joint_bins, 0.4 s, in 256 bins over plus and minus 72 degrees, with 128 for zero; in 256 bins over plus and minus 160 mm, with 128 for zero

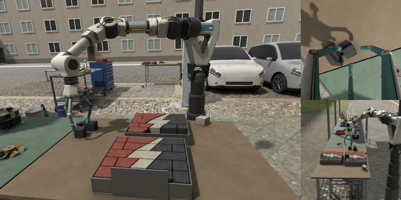R joints 65 100 -108 60 -62 56 -155, 211 -801 70, 0 0 -100, 28 -96 0, 73, tips 0 -43 200, 37 21 199, -37 21 199. Torso joints 473. Base. Camera 1026 -657 404, -92 26 -28, 28 96 -2

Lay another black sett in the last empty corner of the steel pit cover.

127 126 124 126 132 125 126 100 128 131 128 125 126 128 131 127 128 128 128 128 128
